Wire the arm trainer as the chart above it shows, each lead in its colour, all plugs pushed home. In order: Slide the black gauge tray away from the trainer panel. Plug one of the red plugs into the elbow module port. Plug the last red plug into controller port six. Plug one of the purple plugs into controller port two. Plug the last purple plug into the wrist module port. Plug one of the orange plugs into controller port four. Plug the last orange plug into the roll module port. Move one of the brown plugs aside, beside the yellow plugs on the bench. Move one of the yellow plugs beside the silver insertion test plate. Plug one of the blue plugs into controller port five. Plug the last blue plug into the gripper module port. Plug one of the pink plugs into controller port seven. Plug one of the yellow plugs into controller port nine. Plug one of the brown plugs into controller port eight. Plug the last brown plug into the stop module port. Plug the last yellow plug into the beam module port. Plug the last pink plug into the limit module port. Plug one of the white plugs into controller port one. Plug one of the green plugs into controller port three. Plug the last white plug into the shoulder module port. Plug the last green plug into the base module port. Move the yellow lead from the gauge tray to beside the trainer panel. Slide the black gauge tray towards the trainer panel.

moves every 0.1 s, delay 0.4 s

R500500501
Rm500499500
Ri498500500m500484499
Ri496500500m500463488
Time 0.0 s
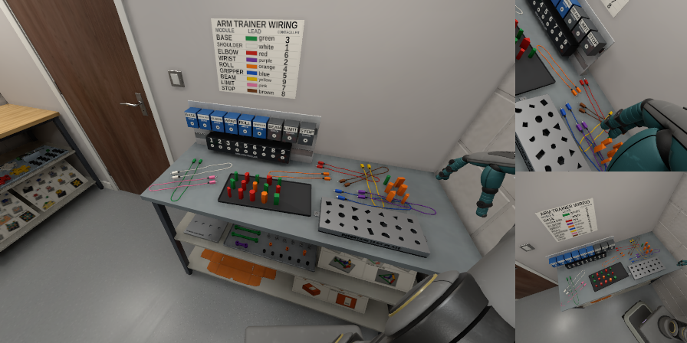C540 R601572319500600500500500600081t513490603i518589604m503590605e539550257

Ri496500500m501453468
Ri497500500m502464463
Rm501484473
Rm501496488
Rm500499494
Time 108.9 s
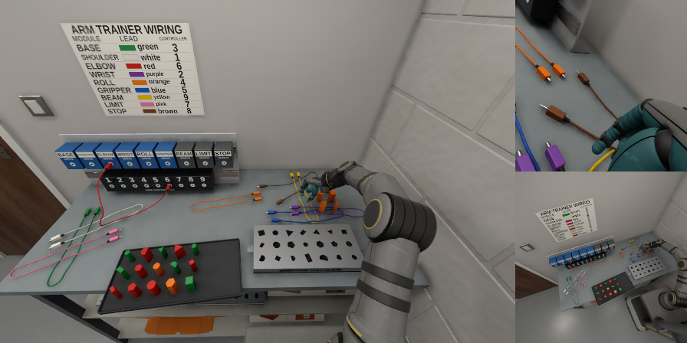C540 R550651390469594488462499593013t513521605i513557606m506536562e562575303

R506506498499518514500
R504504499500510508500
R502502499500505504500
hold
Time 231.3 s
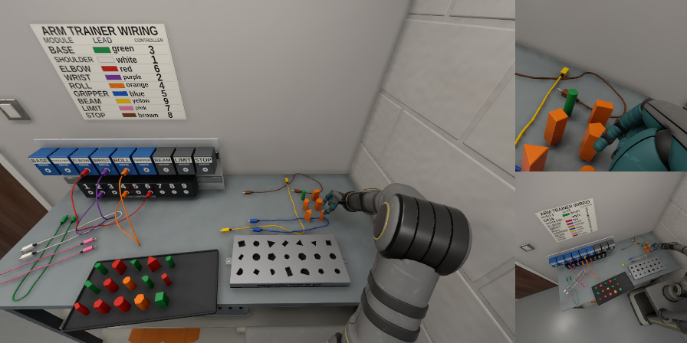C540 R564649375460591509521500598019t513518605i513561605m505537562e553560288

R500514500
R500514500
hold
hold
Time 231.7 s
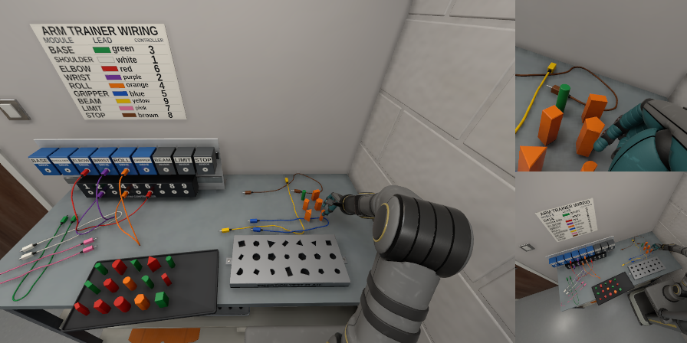C540 R564652375461591513531500595019t513518605i513561605m505537562e553560288

hold
hold
Rt500504500i500498500
Rt500506500i500496500
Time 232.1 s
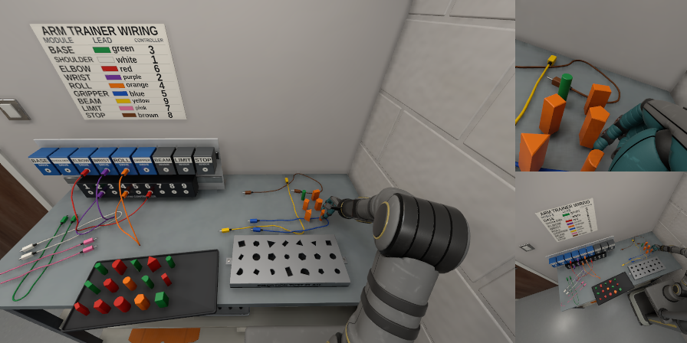C540 R564656375461591513531500595019t513518605i513561605m505537562e554561290

Ri500496500
Rt500505500i500496500
Rt500504500i500496500
Rt500504500i500496500
Rt500499500i500495500
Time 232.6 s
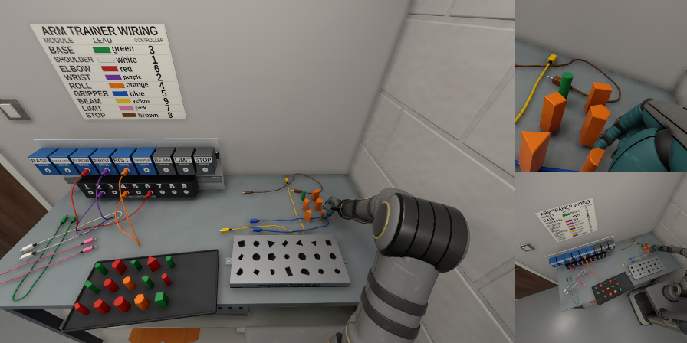C540 R564656375461591513531500595013t513522605i513558605m505537562e554561290

Rt500499500i500495500
Ri500495500
Rt500501500i500498500
Rt500506499i500496499
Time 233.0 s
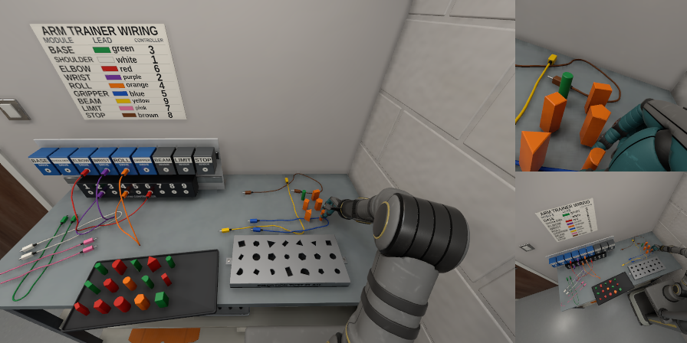C540 R564656375461591513531500595007t513525605i513553605m505537562e554561290

Rt500508498i501494498m500500497
Rt500505498i501496498
Rt500506498i501494498
R501500500t500506499m500500497
hold
Rm500500497
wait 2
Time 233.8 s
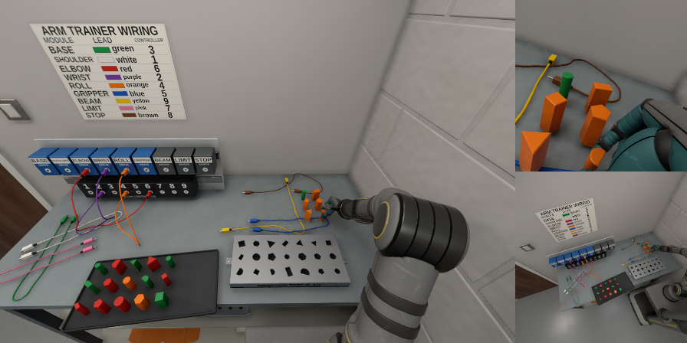C540 R564656375461591513531500595005t513526604i513550605m505537559e554561290

R500495500
R500490500
R500490500t500507498i501493498
R501492500t501508498i501492498m500500499
Rt501509498i501492498m500500498
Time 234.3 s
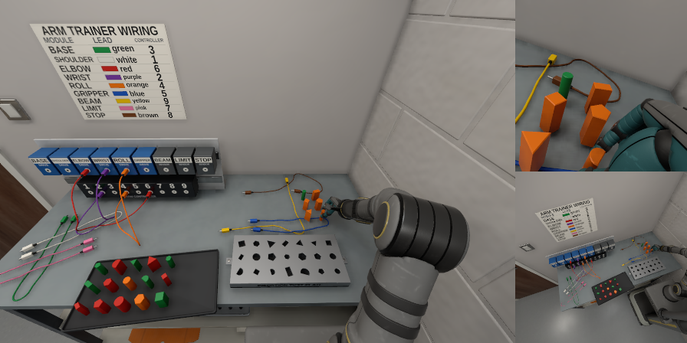C540 R564656375461591513531500595005t513526605i513550605m506537556e554561290

Rt501509497i501491497
Rt501511497i502490496m500501498
Ri502489496
hold
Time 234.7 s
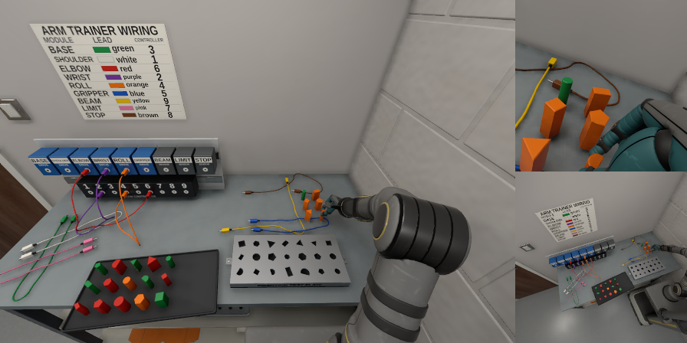C540 R564654375461591512531500595004t513526605i513550606m506537555e553560289

R501500500
hold
hold
R501500500
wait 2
Rt501509497i501493497
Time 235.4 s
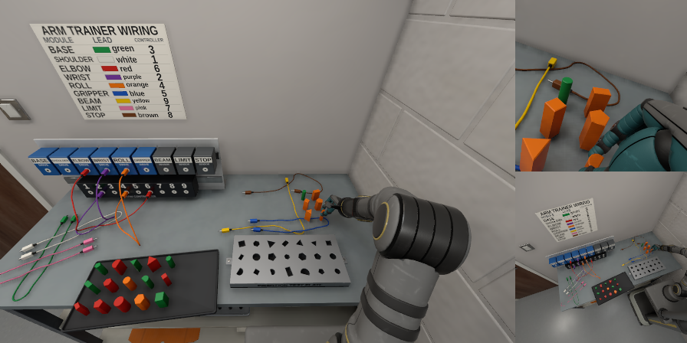C540 R564654375461591513531500595004t513527605i514549605m506538553e554560289

Rt500503499i500497499
Rt500499500i500501500
Rt500499500i500501500
Rt500498500i500502500
Rt500498500i500502500
Rt500495500i500506500m500500501
Rt500493500i500508500m500500502
Rt499495500i499507500m500499503
Rm500500505
Rm500500505
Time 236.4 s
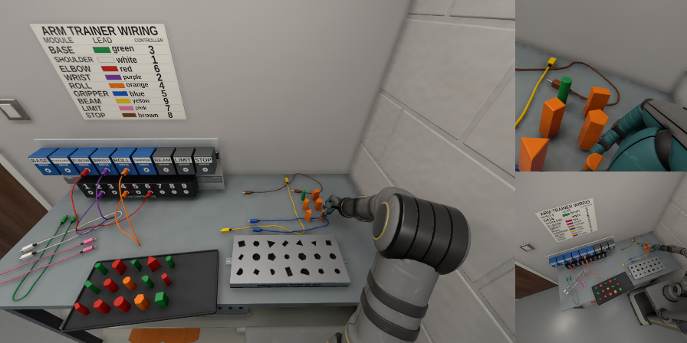C540 R564654375461591513531500595010t513523605i514553605m506538553e554560289

Rm500500505
Rm500499503
Rt500501500m500499502
hold
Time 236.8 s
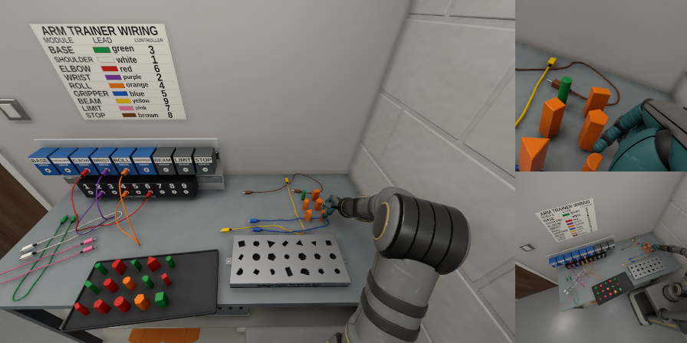C540 R564654375461591513531500595018t512518605i513560605m506538558e554560289

hold
R500489500t500503500i500498500
R499477500501500499500t501507499i501493499m500500499
R493462501508502494500t500503500i500498500m500500501
R487455502514504488500t500500499
R479465504511504485500t500498500
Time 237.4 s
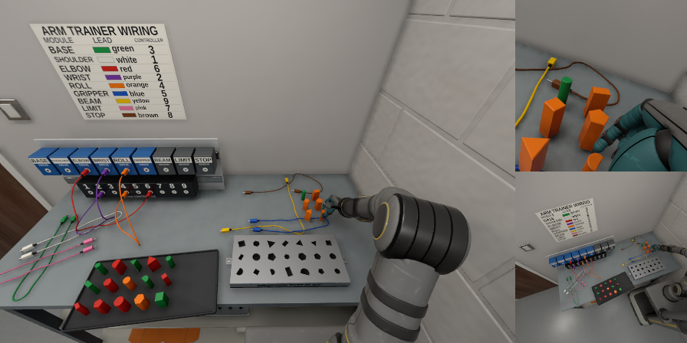C540 R564654375461591513531500595017t512519605i513560605m506537562e554560289

R476481505502503487500
R473496508494502490500
R473500511491501491500
R472501511491501492500
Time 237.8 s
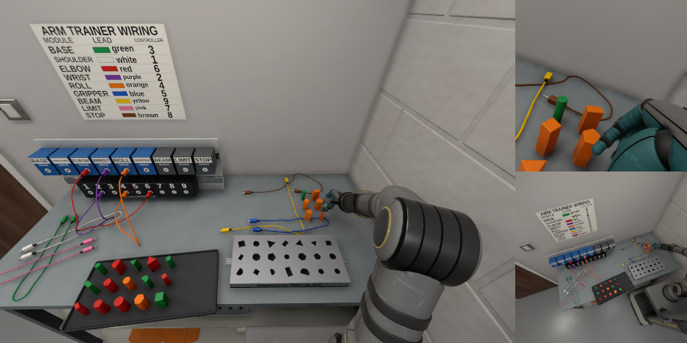C540 R561642376469592522533488594012t513522604i513557605m506536562e548555280

R471504513487499498500
R469511514481494510500
R469517515479488520500e492521541
R472520514483484528500e508524543
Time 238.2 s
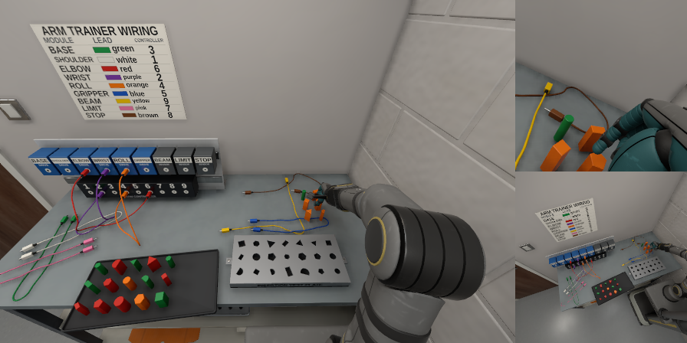C540 R553640378481596518533489594013t513521604i513558605m506536563e540555281

R477517512491484529500
R483513509497488525500
R490508506501492518500
hold
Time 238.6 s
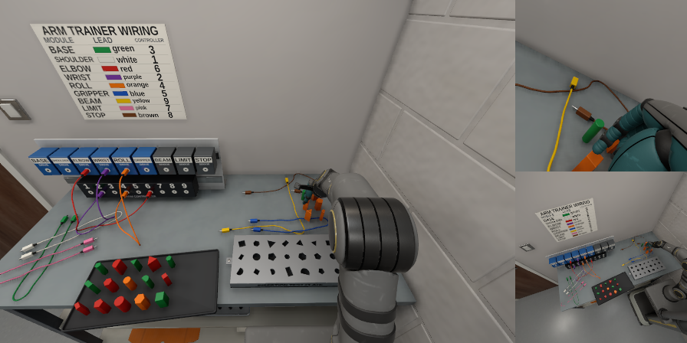C540 R543644382470595497526511596013t513521604i513558605m506536563e536561292

R498501501501498505500
hold
hold
hold
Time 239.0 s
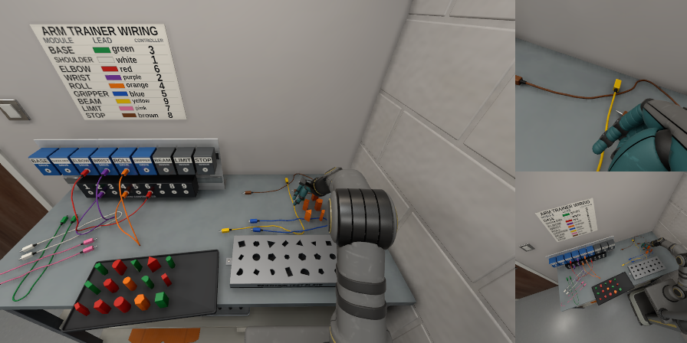C540 R537648384449585487510521597013t513521604i513558605m506536563e540565299

B500501500
B495508500
B488521501
B480534502
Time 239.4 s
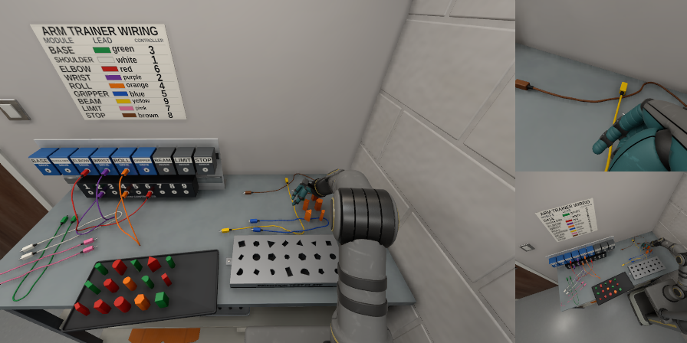C540 R536648384446583487507520598013t513521604i513558605m506536563e541566300

B477541502
B479538502
B485526502
hold
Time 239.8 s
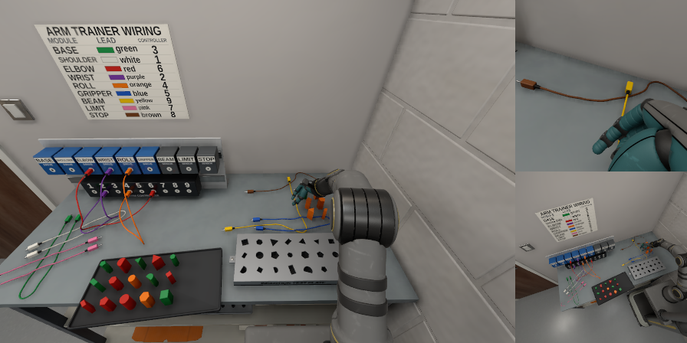C540 R536649384446583487507520598013t513521604i513558605m506536563e542566300

hold
hold
hold
hold
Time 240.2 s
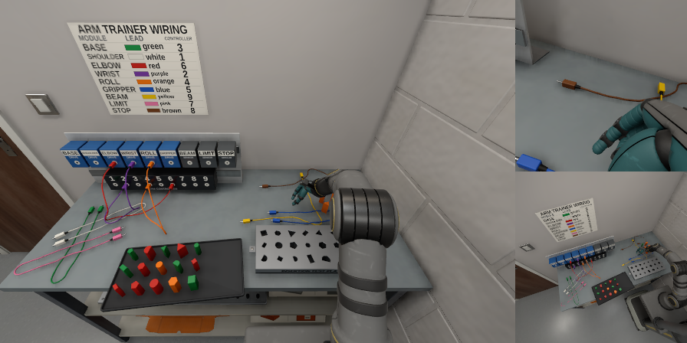C539 R537648384446583487507520598013t513521604i513558605m506536563e543566301

hold
hold
R497505502502498506500
R494510504504496512500
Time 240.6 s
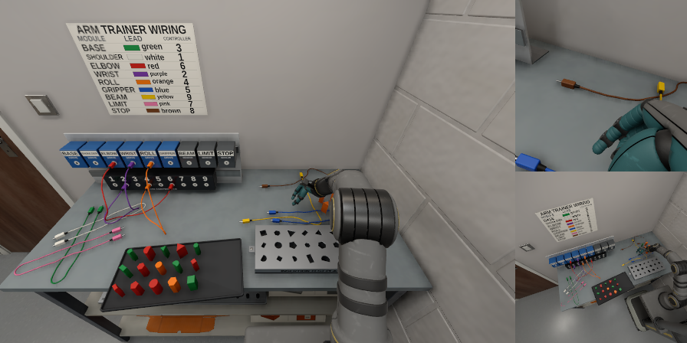C540 R536648384446583487507520598013t513521604i513558605m506536563e541566300

R489519507509494520500
R486524509512493525500
R485525509514494524500
R487522508513496519500
R491514505510498512500
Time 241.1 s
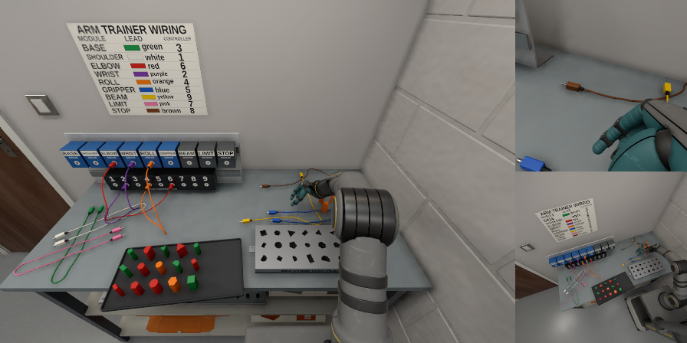C540 R535650385440579487503518598013t513521604i513558605m506536563e543567301

hold
hold
hold
hold
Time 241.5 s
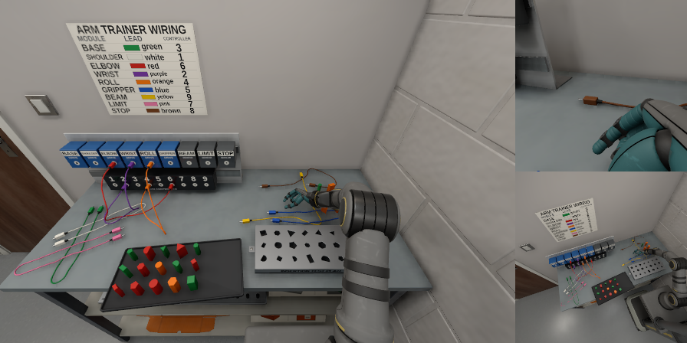C540 R529657388423564493494503600013t513521604i513558605m506536563e551576308

R493502497
R486504493500501500500
R477506490
R474508488
R477510490500501500500
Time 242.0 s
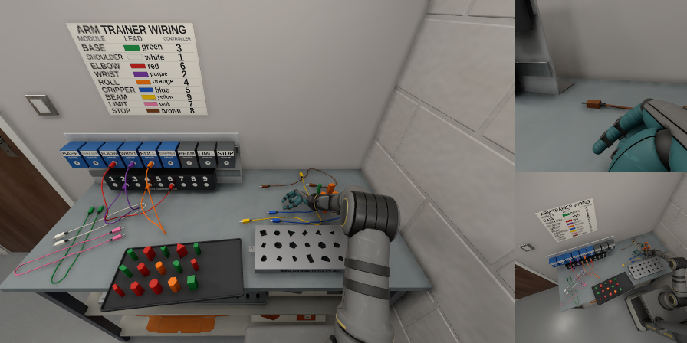C540 R529658388421561495493500600013t513521604i513558605m506536563e553579310

R482512492
R489513495
R493512497
R497509499
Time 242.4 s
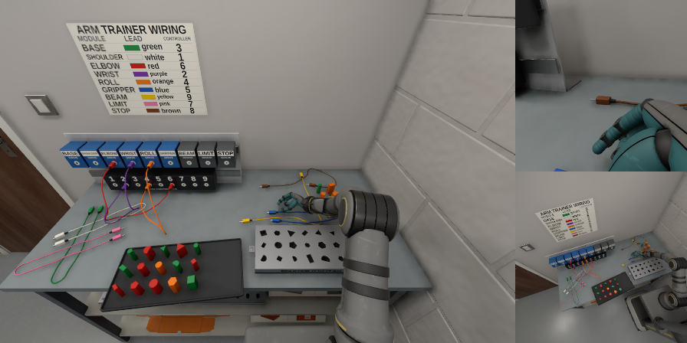C540 R523660386421561496494500600013t513521604i513558605m506536563e551577309

hold
hold
Rt499500500
hold
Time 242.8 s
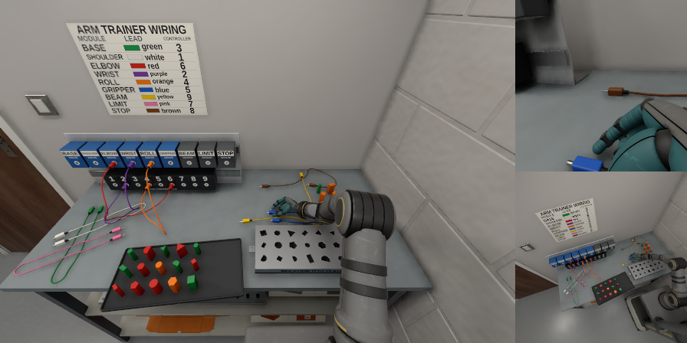C540 R518665384421561496495500600013t513521604i513558605m506536563e550578310

hold
Rt499505500i500495500
hold
Ri500495500
Rt499504500i500494500
Rt499504500i500494500
Rt499504500i500494500
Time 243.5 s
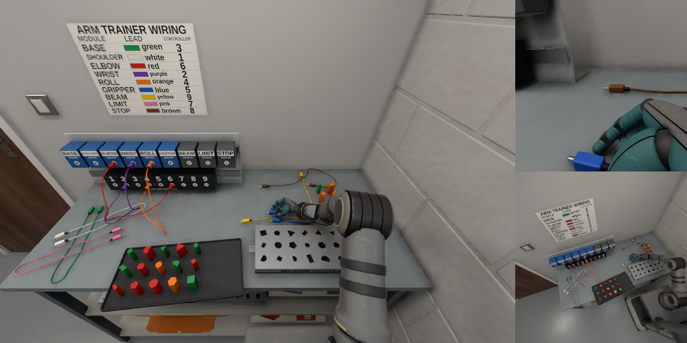C540 R517665384421561496495500600011t513523604i513556606m506536563e550578310

hold
Rt500505499i501493498m500500499
Rt500510496i502489495m500500497
Rt501514495i503485494
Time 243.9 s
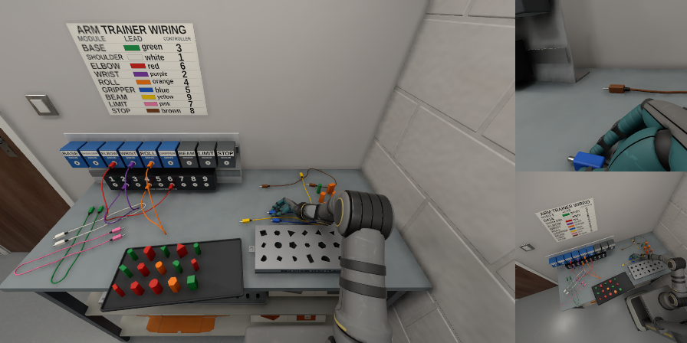C540 R517665384421561496495500600004t513527605i513551606m506536563e550578310

Ri502487495m500500497
Rt500512496i502489496m500500497
Rt499508498i501493498
Rt500510497i502491497m500500497
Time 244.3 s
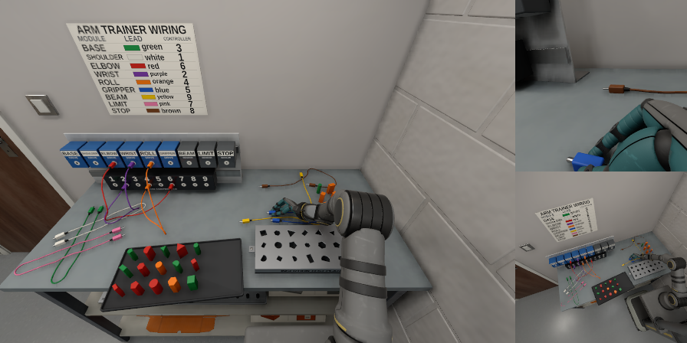C540 R517665384421561496495500600002t514527605i513548605m506537561e550579310

Rt499507498i500494498
Rt500508498i501492498m500500497
R501498500i501491497
R503490501500500502500t500511497i502489496
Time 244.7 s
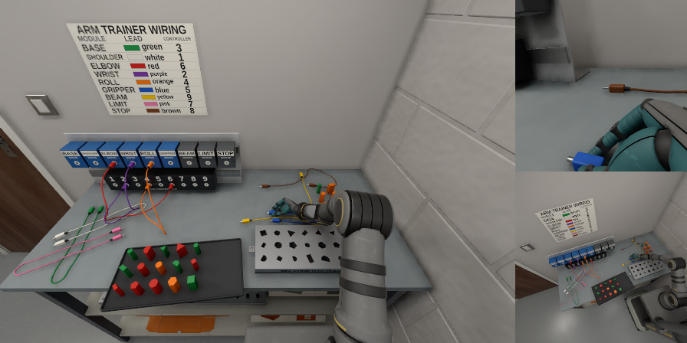C540 R517665384421561496495500600002t514528604i514549606m506537558e550579310

R505480502499500505500t500510497i501490497m500501498
R509476504499500509500t500509497i501493497
R512477506499500512500
R514481507499500514500
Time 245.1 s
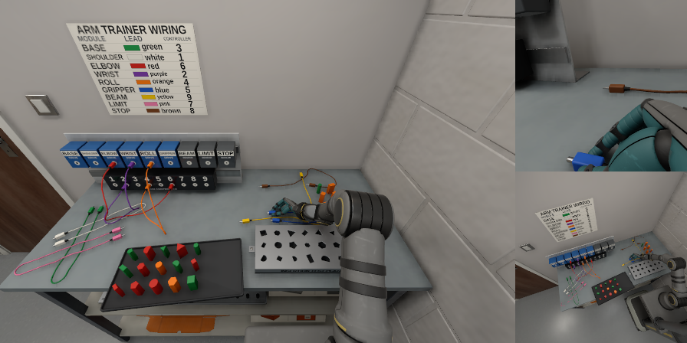C540 R517665384421561496495500600002t514528605i513548606m506537555e550578310

R516483508499500515500t500508498
R520482507499500515500
R524481507500500515500
R530479506500500514500
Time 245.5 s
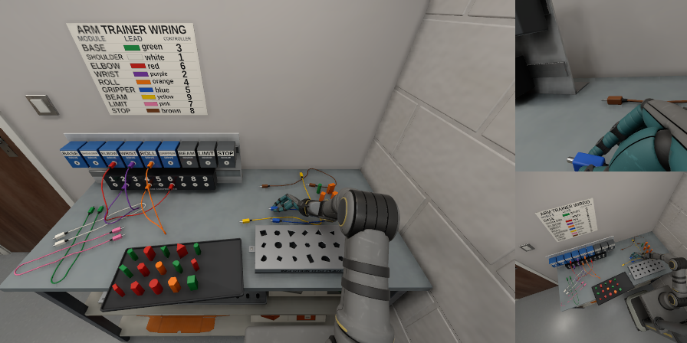C540 R520659385417555496495500600003t513528604i513549605m506538553e551577309

R534480506500501513500
R538481506499501511500
R539483505499502509500
R540484505500502508500
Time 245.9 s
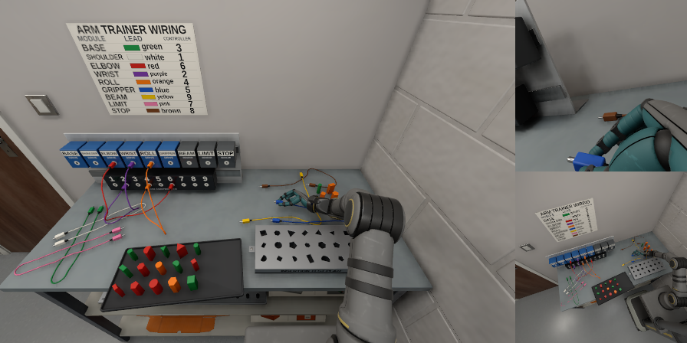C540 R525652387409540495495500600003t513528604i513549605m506538553e556580310

R540484504500502507500
R540485504500502507500
R540484503500503507500t502508498i501492498m500500501
R540484503500503507500
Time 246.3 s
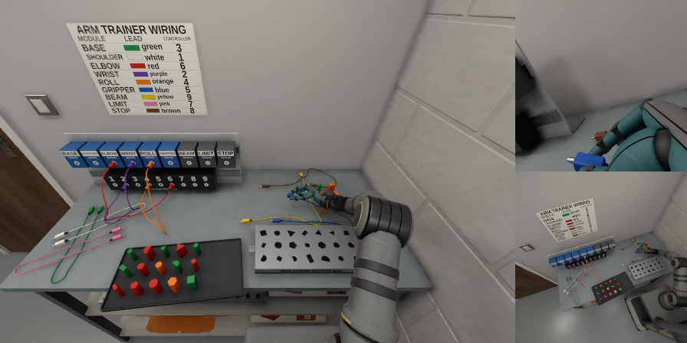C540 R538645389404527496496500600003t513528604i513549605m506538553e563584310

R539482503500503507500
R537480502500503507500
R534476502500503508500
R528470501500504509500
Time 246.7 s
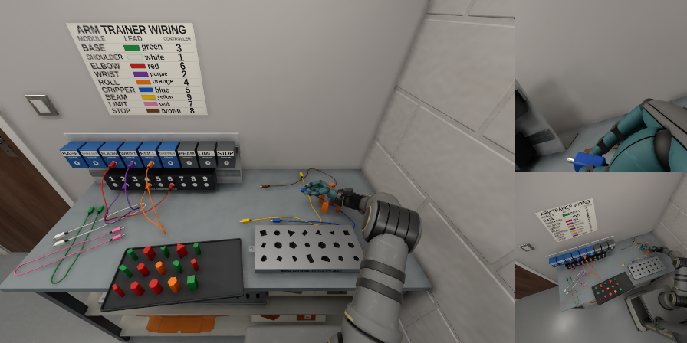C540 R551640390402520499499500600003t513528604i513549606m506538553e568588309

R522466500500503509500
R515465499501503509500
R510469498500502508500
R505479499
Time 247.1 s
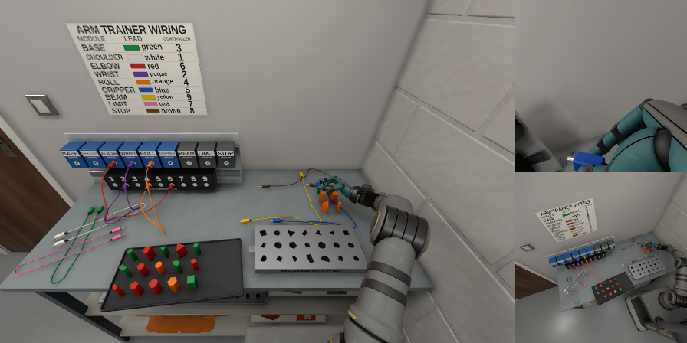C540 R562634391401513502502500600003t514528605i513549606m506538554e571590308

R502489499500501503500
hold
hold
hold
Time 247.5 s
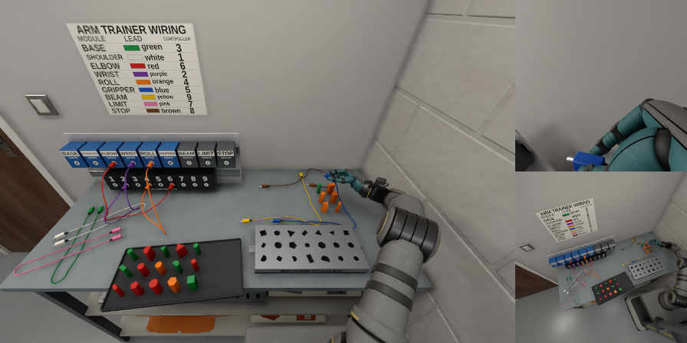C540 R568622391400502505505500600003t514528605i513549606m506538554e573587305

hold
hold
R502488499500501502500
R503475498500501504500
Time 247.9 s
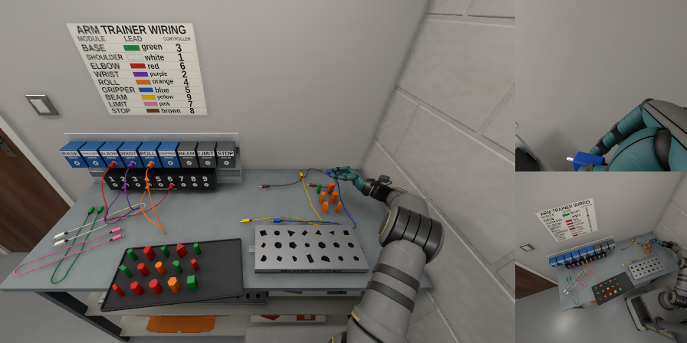C540 R568620391400500506506500600003t514528605i513549606m506538554e573587305

R503459495501502507500
R501450492501502510500
R500445487501502511500
R498445483501501511500
R497446478501501511500
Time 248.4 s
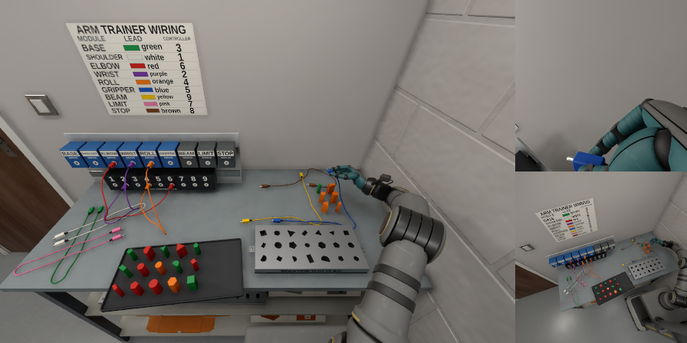C540 R569617390400499507507500600003t514528605i513549606m506538554e573585304

R494446476501501511500
R491446476501501511500
R487448480501502510500
R476456492501504509500
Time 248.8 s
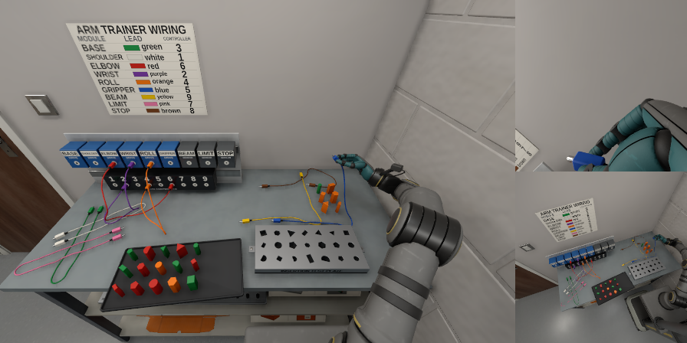C540 R569598386401486509509500600003t514528605i513549606m506538554e570574297

R464464505501506508500
R456471517501509507500
R455474523501512506500
R460474524501515505500
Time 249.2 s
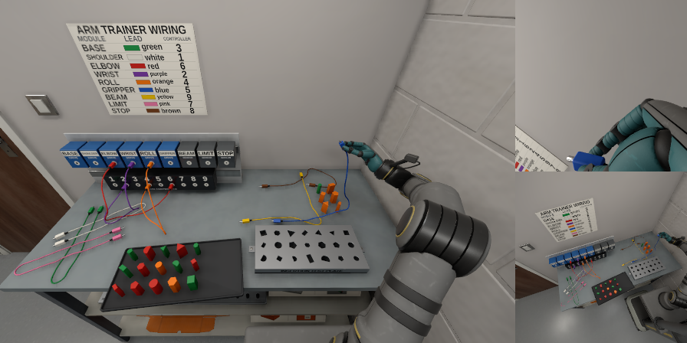C540 R567582379404476510511500599003t514528605i513549606m506538554e566566290

R466474523501518505500t501509497i502490497m500500499
R472474521501520505500t500511496i502488496
R475474520501521504500t500512496i502487495
R477474519501521503500t501514495i502485494
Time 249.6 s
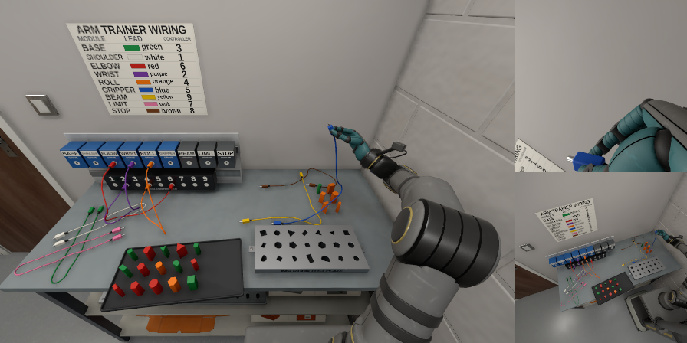C540 R553570384408467520521500598003t514528605i513549606m506538554e556558284

R478473519501521503500t502515495i503484494
R477472518501521502500t502516494i503483493
R475471518500521501500
R473471517498521498500
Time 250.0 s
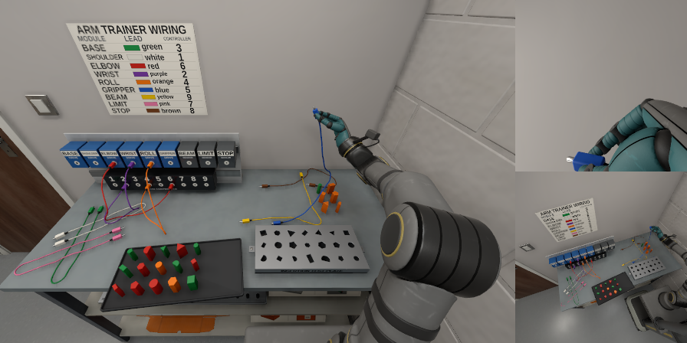C540 R544561392416462539542500591002t513528604i513549606m506538553e549555280

R471471515496520496500
R471470514494519494500
R470467513492518493500
R470461513493514495500
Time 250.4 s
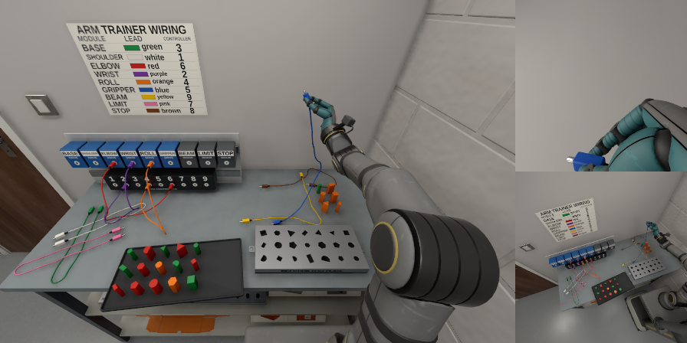C540 R536552399428460557562500579002t514529604i513549606m506538553e544554277

R471454512495510497500
R475449510500505500500
R481448508503502502500
R487453505506501504500
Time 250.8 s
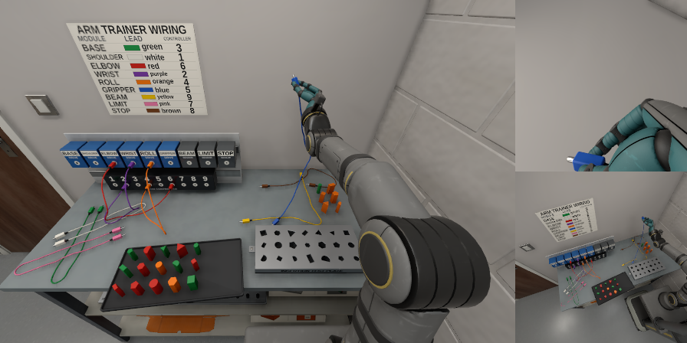C540 R527542404440468573577500563002t514529604i513549606m506538553e540553276

R492461503506501505500t501514495i503485494
R496475501t501516494i503483493
R499487501503500502500
Rt501511497i501488496
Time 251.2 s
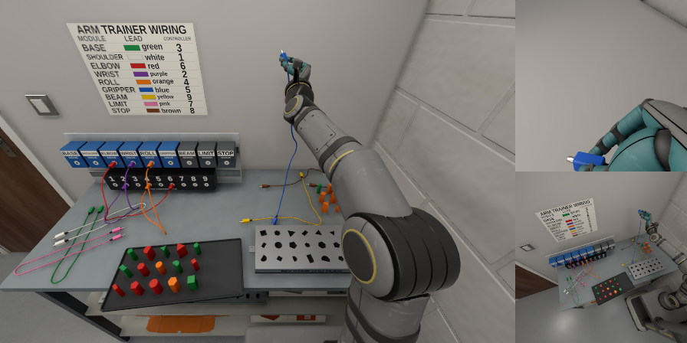C540 R519526407444469577581500558002t514529604i513549606m506538553e537555281

Rt501507498i501492497
R501499500
hold
hold
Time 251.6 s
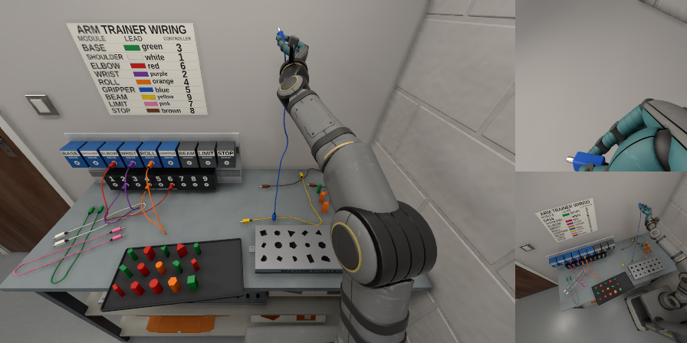C540 R518518408446464576581500558002t513529604i514549606m506538553e536556283

hold
hold
hold
hold
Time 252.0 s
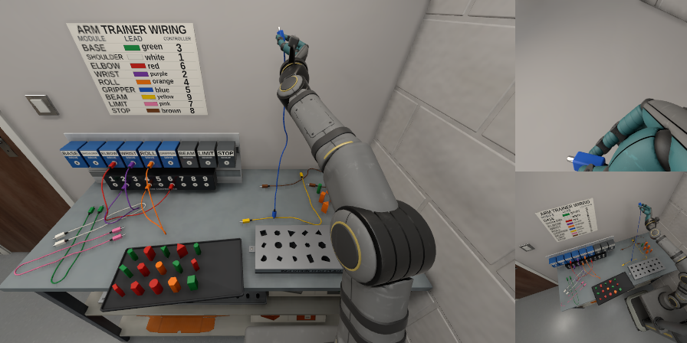C540 R518518408446463575581500558003t514528604i513549606m506538553e536556283

hold
hold
hold
hold
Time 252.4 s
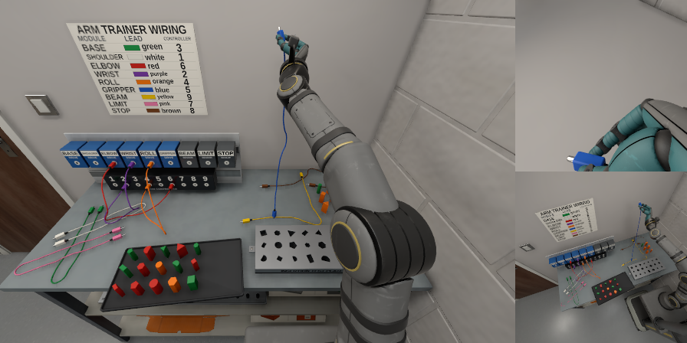C540 R518518408446463575581500558003t514528604i513549606m506538553e536556283

hold
hold
hold
hold
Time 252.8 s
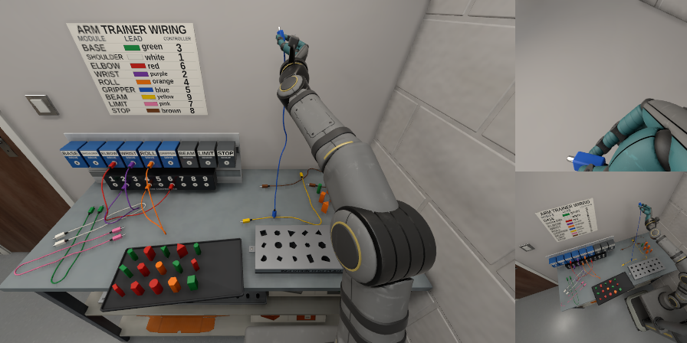C540 R518518408446463575581500558003t514528604i513549606m506538553e536556283

hold
hold
hold
hold
